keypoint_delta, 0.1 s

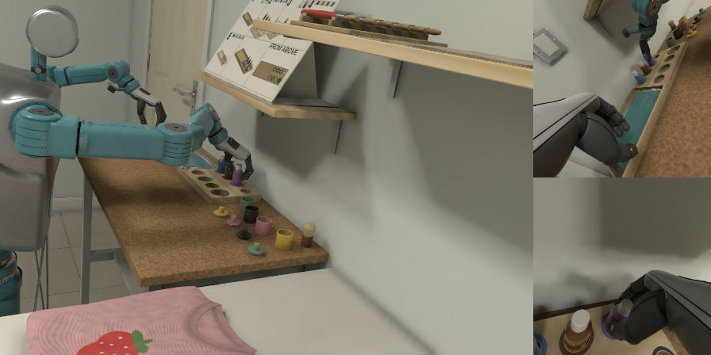R -20 501 1506, 10 94 33, 96 0 -29, 24, tips 15 27 124, 21 65 125, 4 67 125. L -354 441 1732, 18 98 0, -98 18 3, 23, tips 15 -28 124, 21 -65 125, 4 -66 125. Base. Camera 563, 5 32 95, 99 -15 0

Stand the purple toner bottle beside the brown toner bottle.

R500505500514500496486500504t501516495i499490497m500495498 L500500500504499500496501500t500500500i500500500m500499500 B500500500
